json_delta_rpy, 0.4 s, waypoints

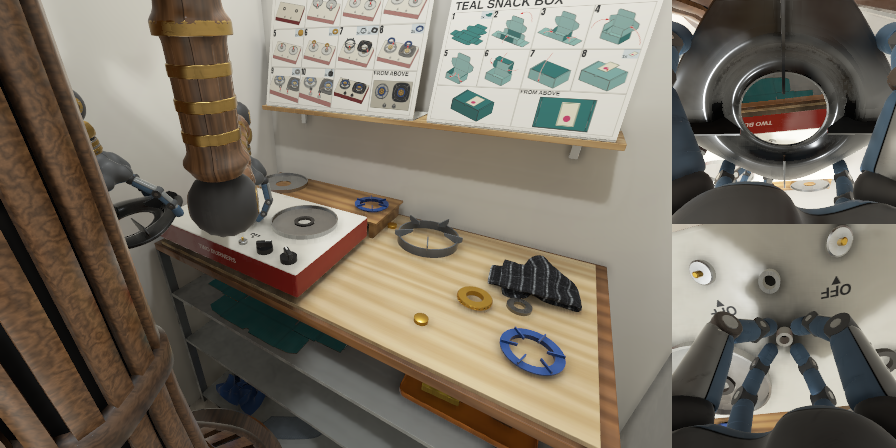R 478 -106 919, 0 0 -100, 99 14 0, 32, tips 0 -26 179, 26 0 179, 0 26 179, -26 0 179. L 296 127 982, 14 -10 -98, -17 98 -12, 195, tips 0 126 167, 127 0 167, 0 -127 168, -127 0 167. Base. Camera -374 -473 1362, 88 11 -47, 12 -99 -1

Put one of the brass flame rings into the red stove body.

{"right": {"position": {"x": -10.4, "y": -36.8, "z": 24.0}, "rotation": {"roll": 0.2, "pitch": 0.0, "yaw": 0.6}, "grip": 0.23, "thumb": {"thumb_x": 0.0, "thumb_y": -8.0, "thumb_z": 0.0}, "index": {"index_x": 8.0, "index_y": 0.0, "index_z": 0.0}, "middle": {"middle_x": 0.0, "middle_y": 8.5, "middle_z": 0.0}, "ring": {"ring_x": -8.5, "ring_y": 0.0, "ring_z": 0.0}}, "left": {"position": {"x": 0.2, "y": 0.0, "z": 0.8}, "rotation": {"roll": 0.3, "pitch": 0.2, "yaw": -0.8}, "thumb": {"thumb_x": -4.0, "thumb_y": -42.0, "thumb_z": 12.0}, "index": {"index_x": -66.0, "index_y": -1.0, "index_z": 13.0}, "middle": {"middle_x": 0.2, "middle_y": 66.0, "middle_z": 13.0}, "ring": {"ring_x": 63.0, "ring_y": -1.0, "ring_z": 13.0}}, "base": {"forward": 0.0, "left": 0.1, "turn_left": 0.0}}
